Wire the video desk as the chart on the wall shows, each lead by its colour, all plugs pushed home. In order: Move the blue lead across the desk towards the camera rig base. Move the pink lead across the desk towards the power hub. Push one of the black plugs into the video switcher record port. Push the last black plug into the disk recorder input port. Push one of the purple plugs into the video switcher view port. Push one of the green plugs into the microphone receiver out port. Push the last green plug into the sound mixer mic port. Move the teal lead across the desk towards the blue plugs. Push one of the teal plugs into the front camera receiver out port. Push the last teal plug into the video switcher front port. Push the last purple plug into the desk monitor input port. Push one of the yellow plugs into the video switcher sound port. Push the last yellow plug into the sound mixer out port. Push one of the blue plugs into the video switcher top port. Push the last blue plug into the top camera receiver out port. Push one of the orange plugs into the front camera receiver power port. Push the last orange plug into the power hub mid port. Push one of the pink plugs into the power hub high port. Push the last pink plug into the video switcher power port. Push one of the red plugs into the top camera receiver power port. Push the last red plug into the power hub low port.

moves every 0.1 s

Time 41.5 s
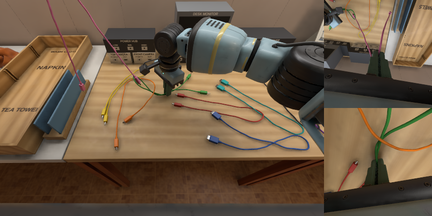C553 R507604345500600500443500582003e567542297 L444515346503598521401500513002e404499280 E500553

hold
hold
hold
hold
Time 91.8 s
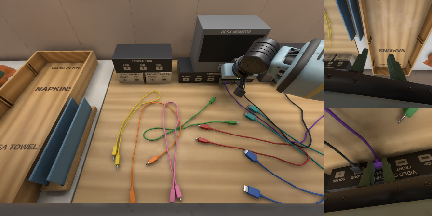C553 R569602359501587550400501501019e619548275 L404552313507597525404500527045e358531242 E500553

R500499498
hold
hold
R500499499500500500518
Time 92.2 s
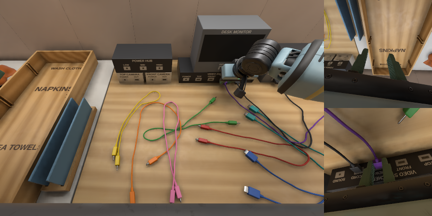C553 R569602359501586551400500501020e619549274 L404552313507597525404500527045e358531242 E500553

hold
hold
hold
R500496496
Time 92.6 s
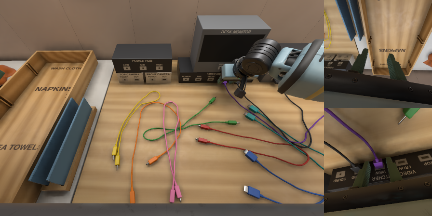C553 R569601359501586551400500501037e620548274 L404552313507597525404500527045e358531242 E500553

R500487490
R500475482500501500500
R499464475500502500500
R494462473500506500500e506482495
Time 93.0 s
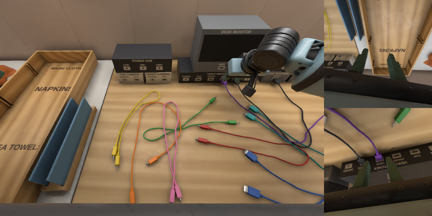C553 R568589350502586551400500504037e623545271 L404552313507597525404500527045e358531242 E500553

R487468475500512500500e498483503
R479480481499519500500e484488516
R473490487499526500500
R468496491499531500497
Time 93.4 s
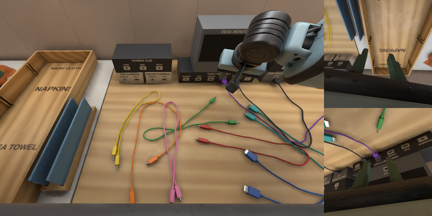C553 R560581343515586549404500529037e617539277 L404552313507597525404500527045e358531242 E500553

R467498491500532500500
R466499490500531499500e452492529
R466499490500531500500e448478525
R466498490500532500497e449471519
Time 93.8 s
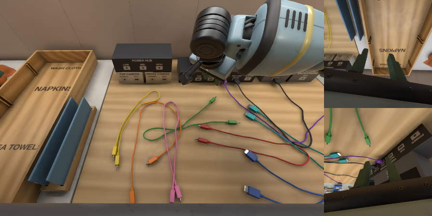C553 R543581339538586534433500574031e596535290 L404552313507597525404500527045e358531242 E500553

R467498489500532500500e448472515
R466499489500532500500e447475509
R465498489500531500500e446475505
R466498489500530501500e450479501
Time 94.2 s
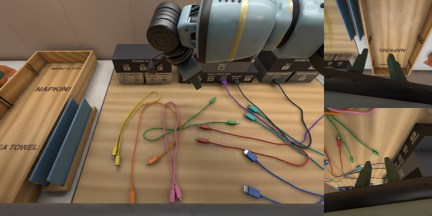C553 R528581334549586512475500597031e573523295 L404552313507597525404500527045e358531242 E500553

R467499489500529501500e453485498
R472498491500524500500e460491497
R480499494500517500500e472493496
R489499497500510501500e484494497
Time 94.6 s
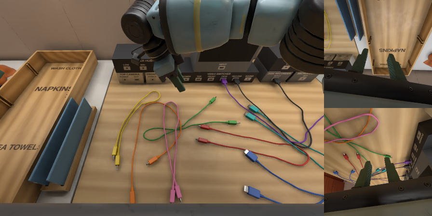C553 R518580331550586496507500600031e555518294 L404552313507597525404500527045e358531242 E500553

R496500499
hold
hold
hold
B499498500
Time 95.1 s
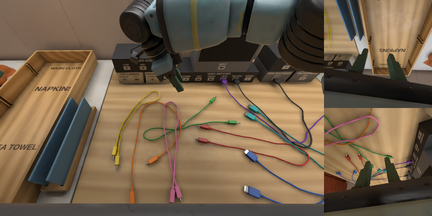C553 R517579331550587495509500600031e554518294 L404552313507597525404500527045e358531242 E500553

B497494500
B494488500
B491482500
B489476500
